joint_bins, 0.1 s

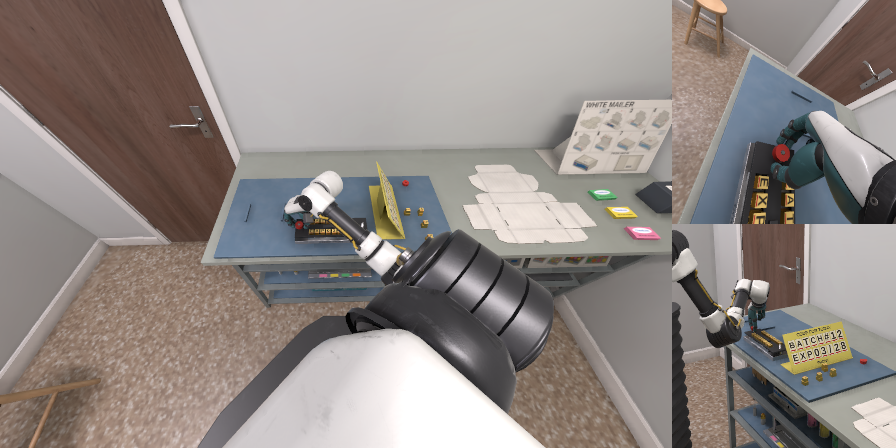R joints 6 26 105 39 -75 -20, 462 -307 921, -1 -1 -100, 89 46 -1, 29, tips 15 25 124, 24 69 126, 6 68 126, -10 40 66, -21 39 59. Torso joints 453. Base. Head -46 53. Camera 42 -59 1548, 42 -43 -80, -72 -70 0

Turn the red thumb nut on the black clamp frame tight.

140 129 113 146 111 91 63 128 131 127 128 123 128 128 128 128 128 128 128 128 128 128 128 128 128 128 128 128
